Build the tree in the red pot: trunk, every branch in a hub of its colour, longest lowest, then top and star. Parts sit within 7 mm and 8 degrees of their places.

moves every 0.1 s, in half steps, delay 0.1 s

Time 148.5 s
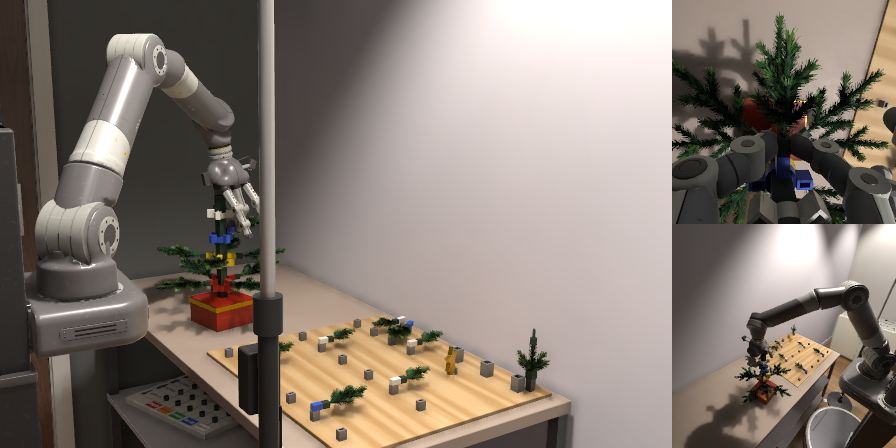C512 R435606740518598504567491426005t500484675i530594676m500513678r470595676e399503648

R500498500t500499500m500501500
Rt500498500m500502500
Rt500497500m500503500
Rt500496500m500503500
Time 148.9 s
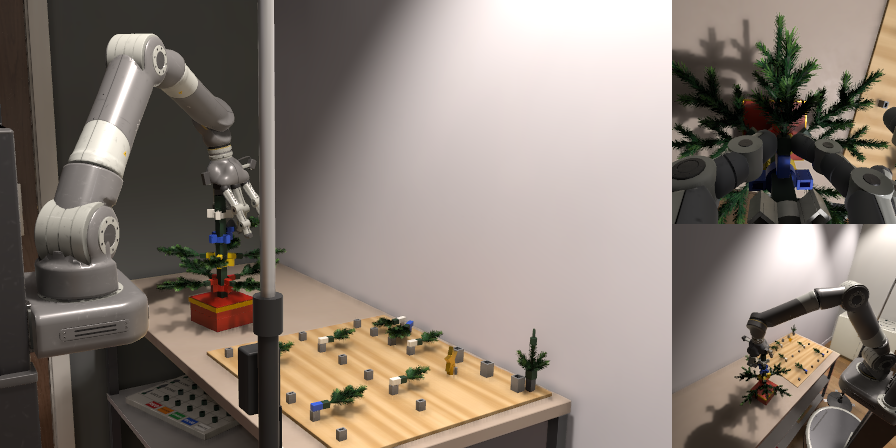C512 R435606740518598504567491426010t500482676i530594676m500515678r470595676e399503648

Rt500492500i500514493m500508500r500515492
Rt500494500i500520489r500517491
Rm500505500r500520487
Ri500517488r500516489
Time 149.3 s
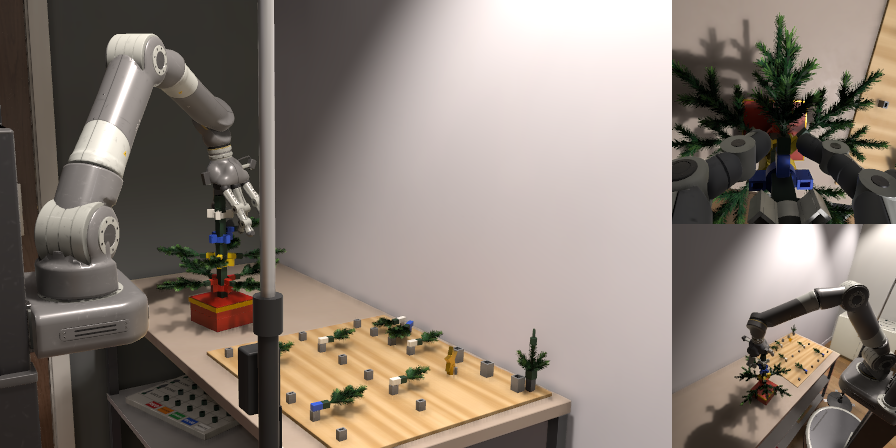C512 R435606740518598504567491426023t500475676i530609669m500522678r470608669e399503648

Rr500513490
R502496499i500509493
R508480505i500505496r500503497
R516464506r500503497
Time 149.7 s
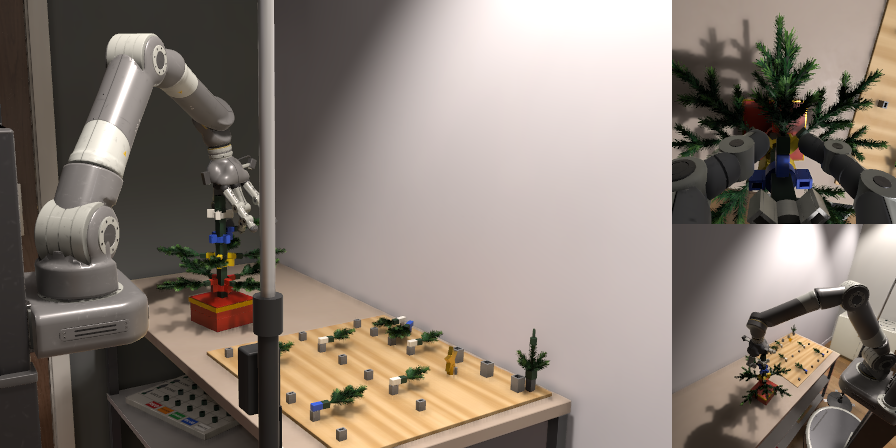C512 R435605740518598504567491426025t500475676i530622659m500523678r470622660e399503648

R533458496498502504500r500504496
R550462475496502505500
R565480449493504507500
R569498430492504510500r500505496
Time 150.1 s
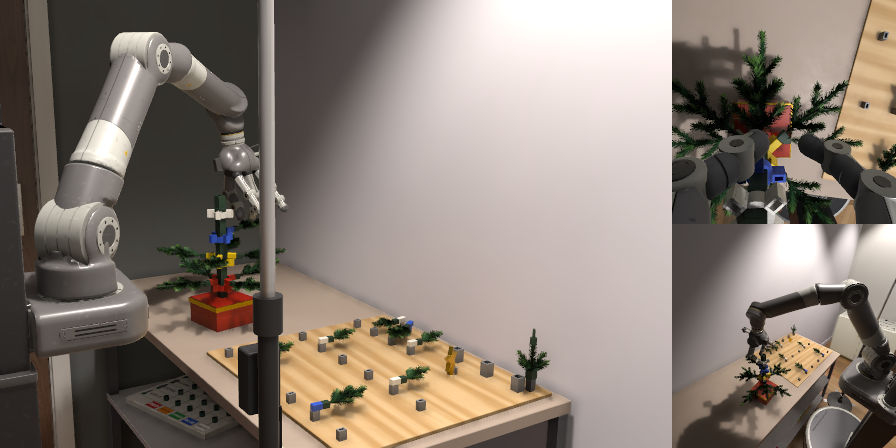C512 R444597737515599502566491426025t500475676i530624657m500523678r470621660e402502646

R570514420492504510500
R567522416490504511500r500503497
R562528415490506511500
R559530414490506511500
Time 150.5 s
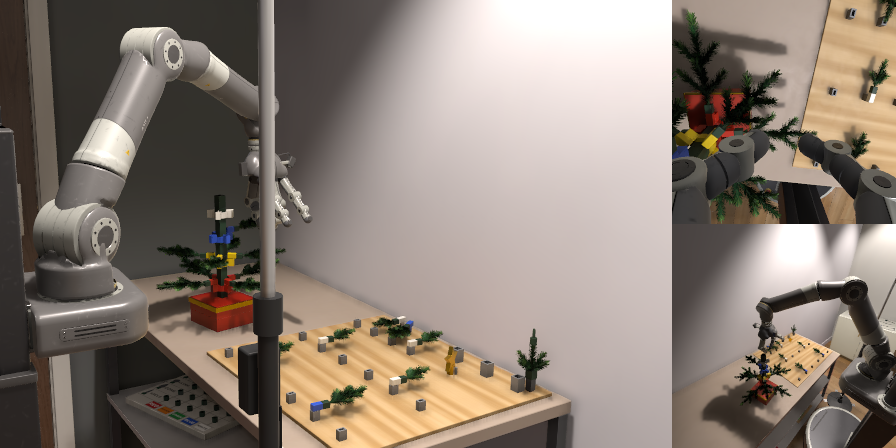C512 R459600719507600495564492424025t500475676i530624657m500523678r470625657e409500640

R556530414490504511500e535498477
R554530413492504510500e536500479
R551532410492504510500e532502479
R549532409490504511500
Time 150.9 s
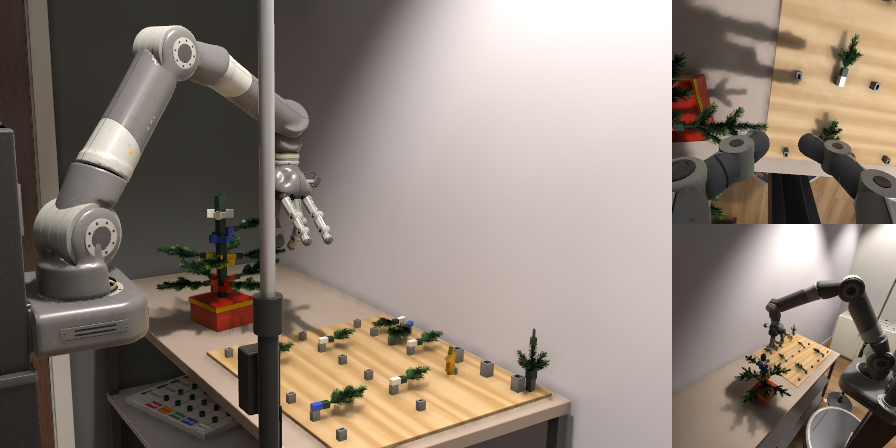C512 R472607699499599489562492422025t500475676i530624657m500523678r470625657e417499635

R545530407489504509500
R544532405489504509500
R541530405492504510500
R538532404492504510500
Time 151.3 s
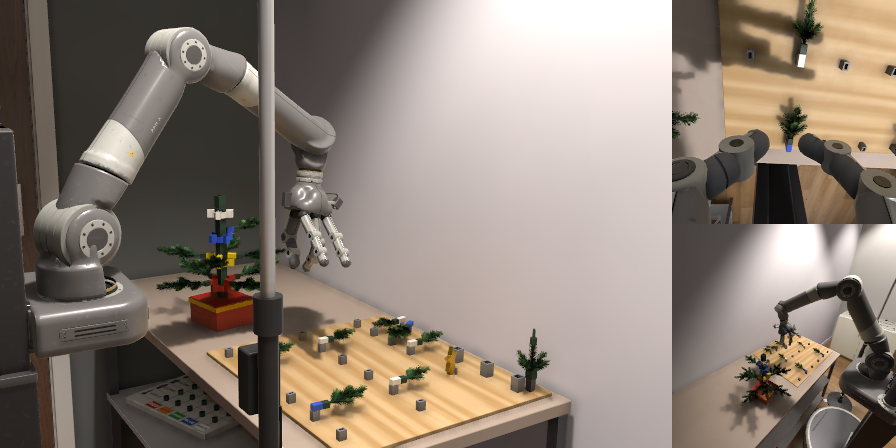C512 R481614678490598482561491421025t500475676i530624657m500523678r470625657e423500632

R533532403490502511500
R530532402490502511500
R529532401492504510500
R525532398493504512500
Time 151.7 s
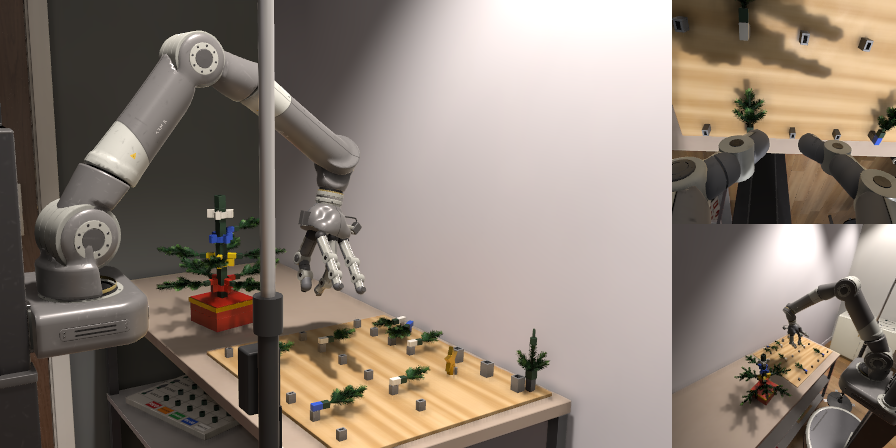C512 R489622656482595476560491420025t500475676i530624657m500523678r470625657e430502628

R520532399491502513500
R519530400490502511500
R514530400492502510500
R511532398492502510500
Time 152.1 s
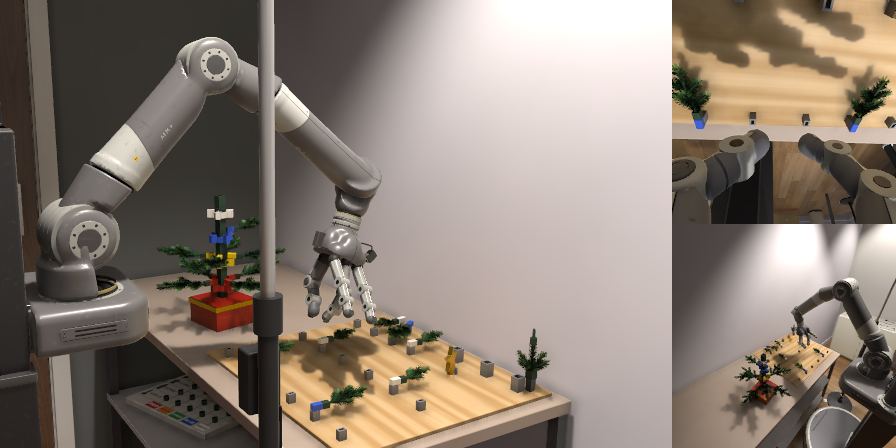C512 R493629633473592471559492419025t500475676i530624657m500523678r470625657e438505624

R511532398492502510500
R511534403492500510500e537520476
R509538406494500509500
R508542412494502509500
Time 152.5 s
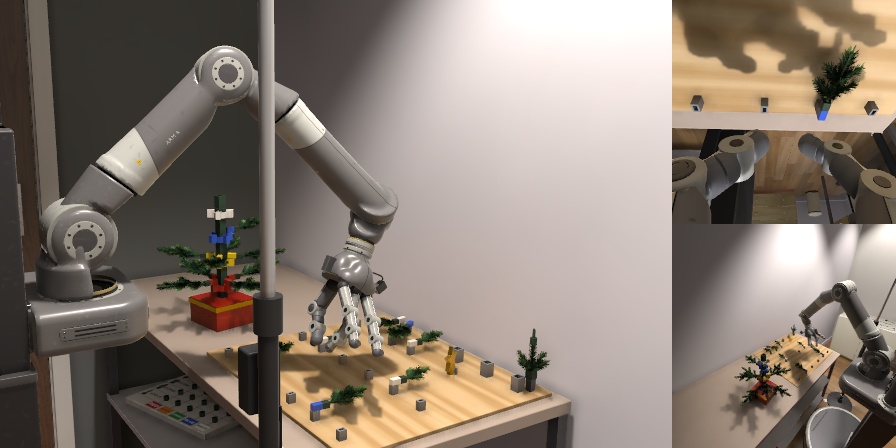C512 R495636610465588467559492419025t500475676i530624657m500523678r470625657e446510619

R507550422493502507500
R505556435494500506500
R503552460
R502540484498500501500
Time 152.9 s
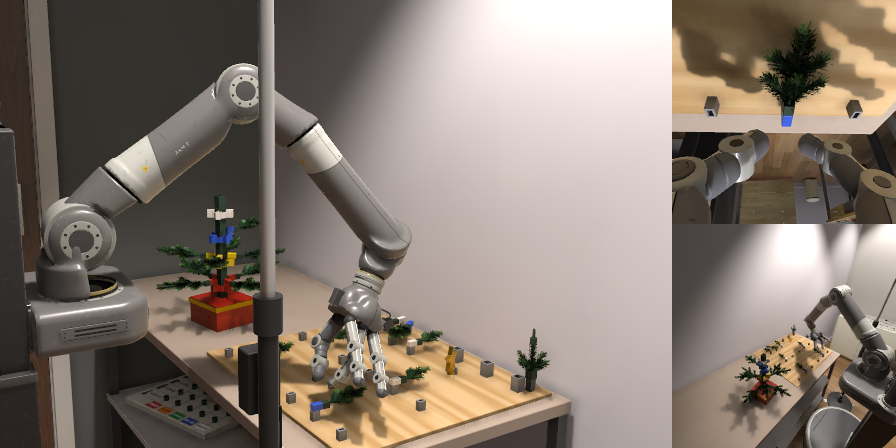C512 R497648594459584464558493419025t500475676i530624657m500523678r470625657e455518616

R501522497
hold
hold
hold
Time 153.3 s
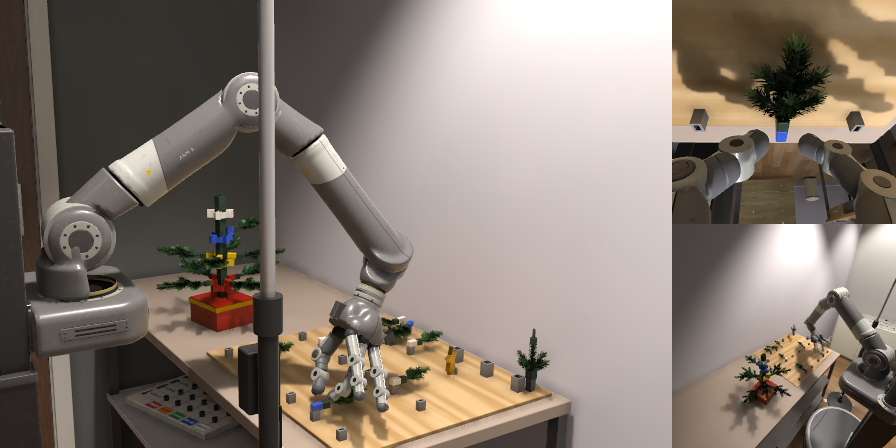C512 R497652593459583463558493419025t500475676i530624657m500523678r470625657e458522616

R500512500
R499526498t500504500m500496500
R499528498m500495500
R499524498t500504500m500495500
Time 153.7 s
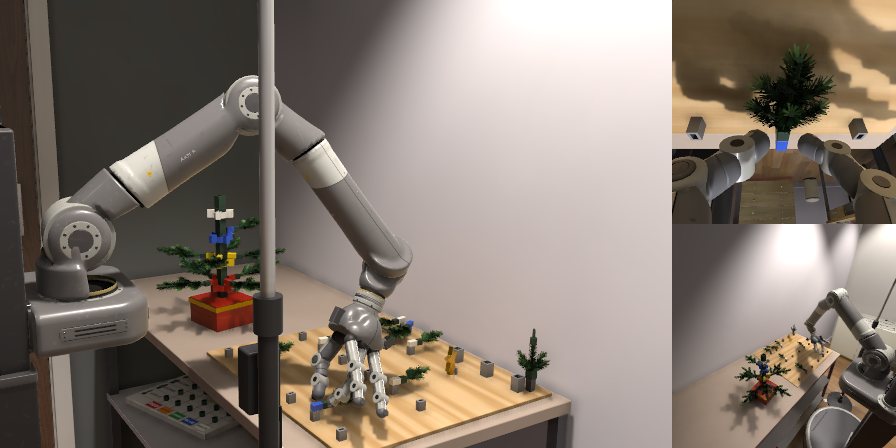C512 R497656593459584463558492419022t500476676i530624657m500522678r470625657e459523616

R500512500t500504500m500495500
R500504500t500504500m500495500
Rt500504500m500495500
Rt500504500m500495500
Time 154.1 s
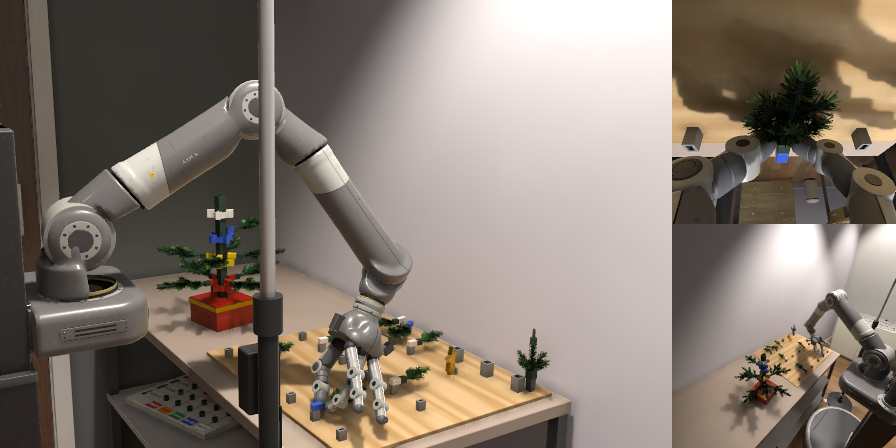C512 R497658593459584463558492419012t500481676i530624657m500516678r470625657e461525617

Rt500504501m500499500
R500496500t500503499m500493497r500499501
R500484500t500510495i500494505m500481491r500494505
R500468500t500517491i500493506m500470484r500493506
R501450502t500519491i500492506m500470484r500492506
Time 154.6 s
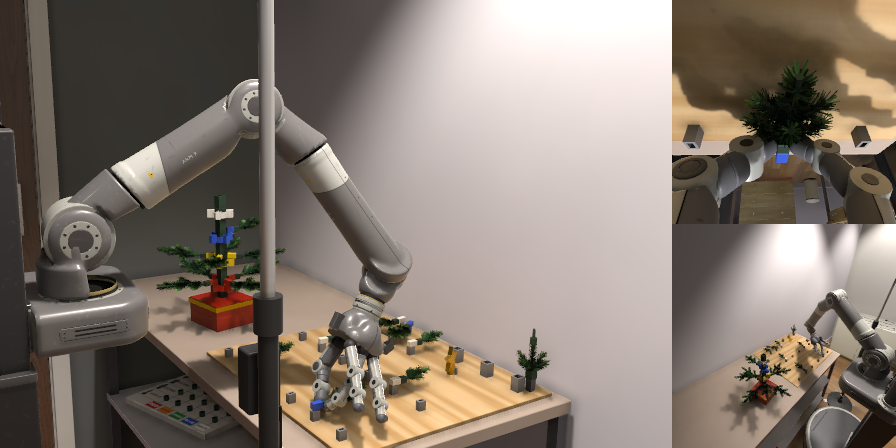C512 R497657593459584463558492419007t500483676i530623658m500513678r470623658e460524617

R501438502t500519491i500492506m500470484r500492506
R500444500i500492506r500492506
R499458498i500492505r500492505
R500478500i500492505r500492505
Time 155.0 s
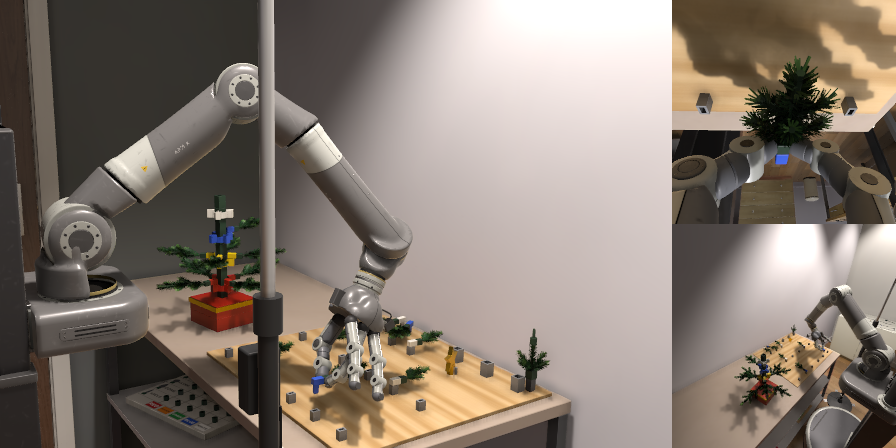C512 R497645593460584463558492419005t500484675i530613666m500512677r470614666e455517615

Ri500492505r500492505
R500500500i500492505r500492505
Ri500492505r500492505
R498498501i500493504r500492504
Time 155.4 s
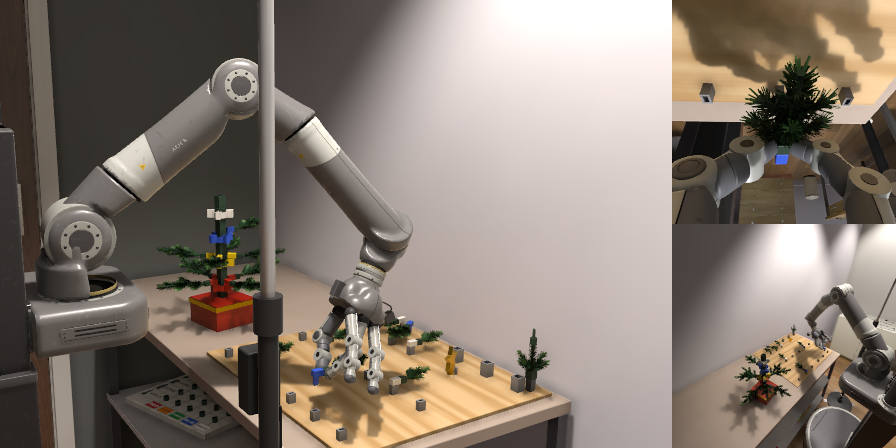C512 R497642593460584463558492419005t500484675i530604672m500512677r470604672e454515615

R492494517500506500500
R485486536500512500500
R476474558502518499500i500499500r500497501
R466466577502524499500e475476506
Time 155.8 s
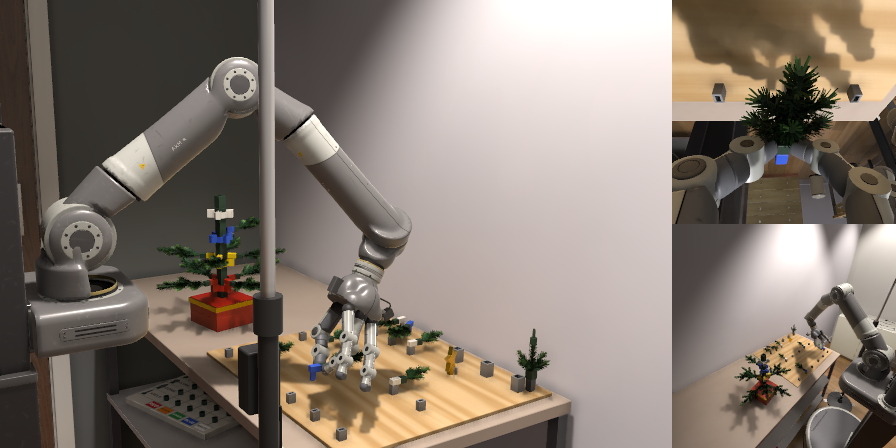C512 R495640597458584465554492416005t500484675i530597676m500512677r470596676e452515616

R461462584500528500500
R461462587500528500500i500498501
R462462589500528500500
R462462589502530499500
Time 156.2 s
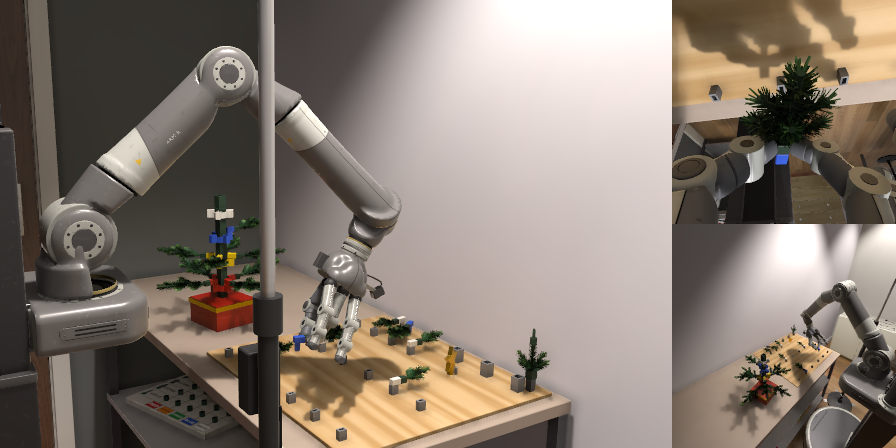C512 R487632615453584474536492407005t500484675i530596676m500512677r470594676e446509619

R461464587503530501500
R461462587501528502500
R461462587500528500500
R461462587502530499500
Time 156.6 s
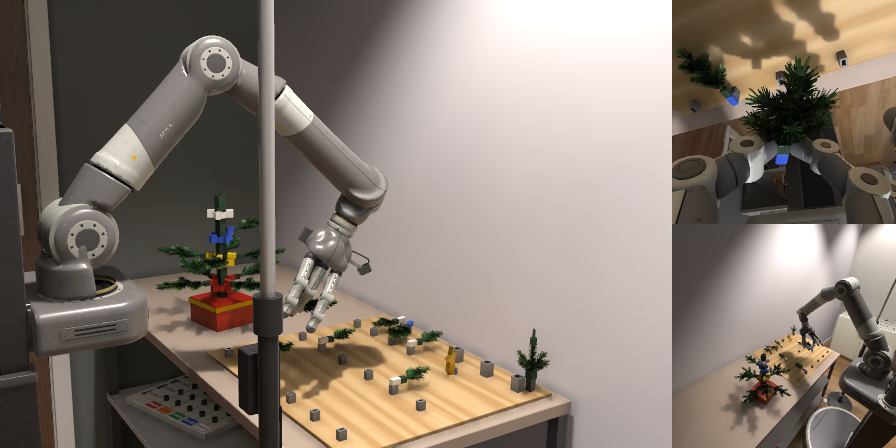C512 R478624635449585486515492401005t500484675i530595677m500512677r470594676e439505621

R461462587503530501500
R461462587503528501500
R461462587500528500500
R461462587500528500500
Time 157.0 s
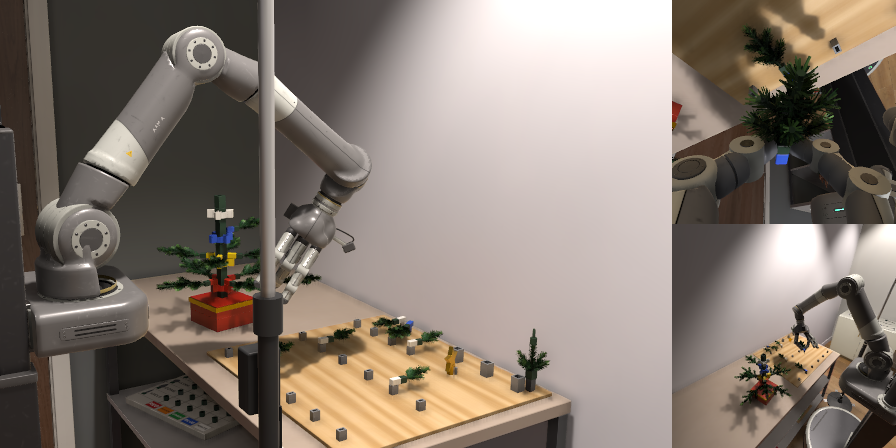C512 R469615655448585498492493401005t500484675i530595677m500512677r470594676e431500623

R461462587502528499500
R461462587502530499500
R461462587502530499500
R460462585502528499500
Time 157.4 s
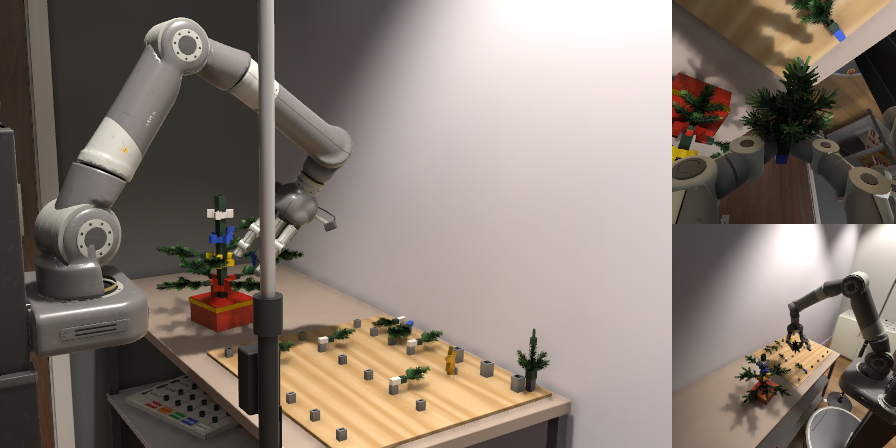C512 R460607675449586509470492405005t500484675i530595677m500512677r470594676e423497625

R460462585500528500500
R460466585500528500500
R461470584502526499500
R461474580502526499500
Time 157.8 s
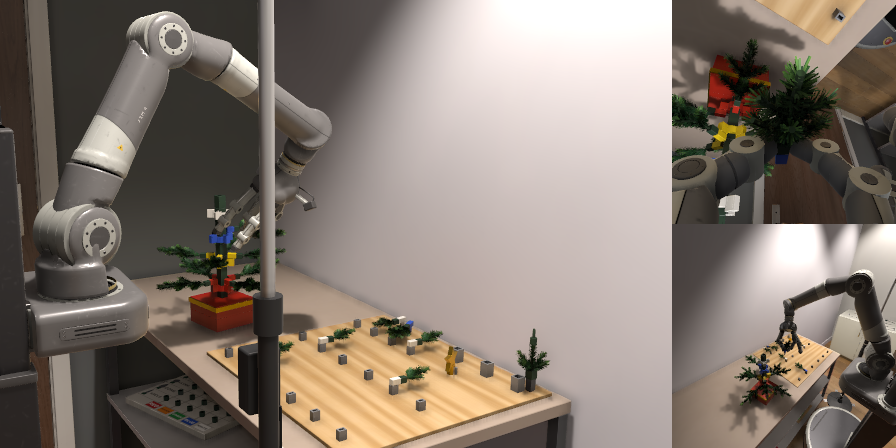C512 R451598695453586520450492414005t500484675i530595677m500512677r470594676e415494626

R462482577502524499500
R462490574502522499500
R464504566500518500500
R466518555500512500500
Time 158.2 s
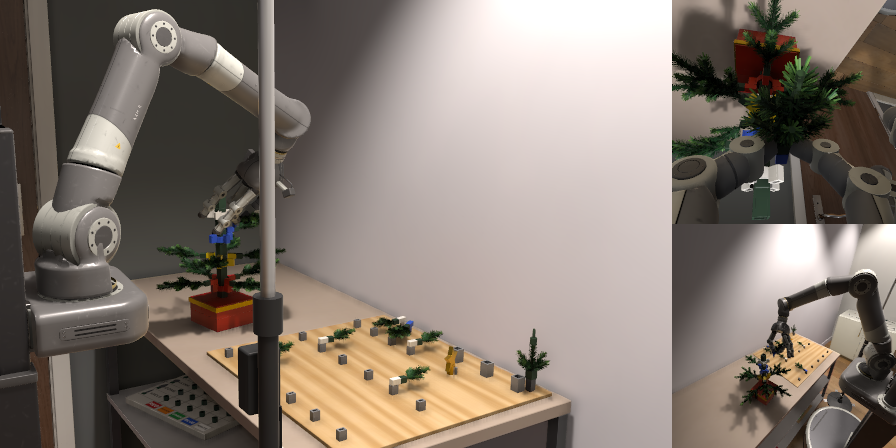C512 R442594713458586528435493424005t500484675i530595677m500512677r470594676e409493629

R474528538502508499500
R484528522
R491516508
hold
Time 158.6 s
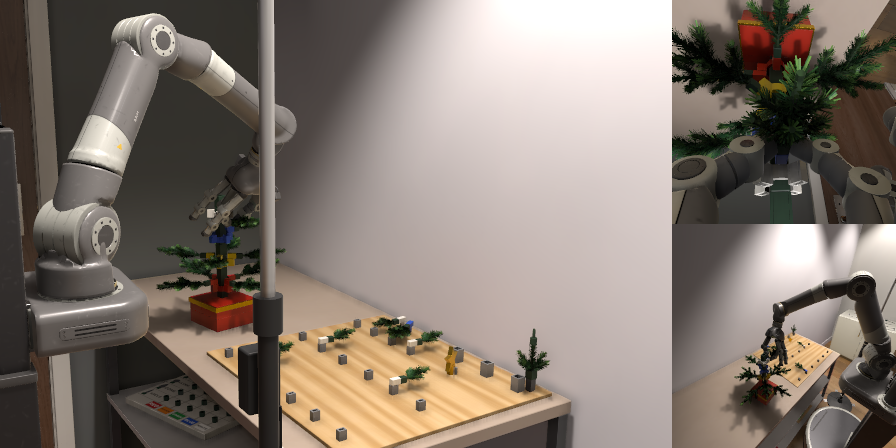C512 R436599722460586531430493429005t500484675i530595677m500512677r470594676e407495633

hold
R502500499
hold
hold
R500504500
